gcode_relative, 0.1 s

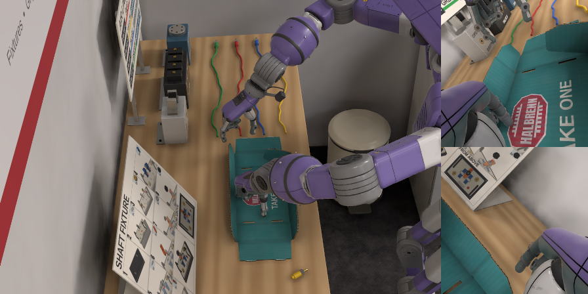R 613 -33 79, 1 1 -100, 88 47 1, 47, tips 15 4 123, 15 89 124, 6 44 74, -10 40 66. L 546 163 16, 1 0 -100, -69 73 0, 51, tips 14 -1 124, 13 -90 125, 6 -44 73, -10 -40 65. Base. Camera 334 1500 1498, 16 -71 -68, -99 -16 -6

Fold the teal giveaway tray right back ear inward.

T1 G91 G1 X-0.3 Y-0.7 Z-15.3 A-0.2 B0.2 C-0.1 S46.9
T2 G91 G1 X0.0 Y0.0 Z0.0 A0.0 B0.0 C0.0 S49.0
